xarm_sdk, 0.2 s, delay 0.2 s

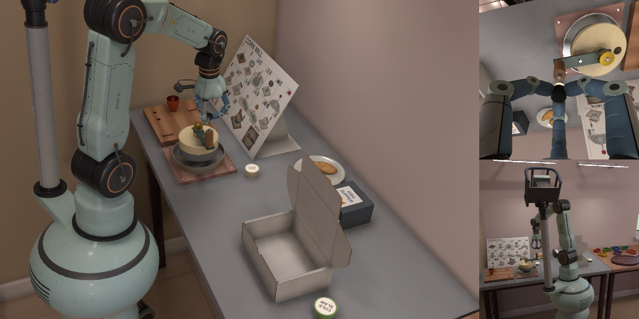R 366 62 234, 0 0 -100, 86 51 0, 14, tips 0 -16 132, 13 7 131, -12 7 132. Base. Camera -474 -962 1082, 55 58 -60, 74 -67 3
arm.set_servo_cartesian([365.6, 62.4, 233.9, 179.8, 0.2, 121.0])
arm.set_gripper_position(85)
arm.move_thumb(0.0, -16.3, 131.6)
arm.move_index(13.5, 7.4, 131.5)
arm.move_middle(-11.8, 6.5, 131.7)
base.move(0.0, 0.0, 0.0)

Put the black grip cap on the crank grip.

arm.set_servo_cartesian([366.8, 62.7, 224.9, 179.5, 0.9, 120.9])
arm.set_gripper_position(0)
arm.move_thumb(0.0, -10.9, 128.3)
arm.move_index(6.4, 3.4, 127.4)
arm.move_middle(-4.6, 1.9, 126.7)
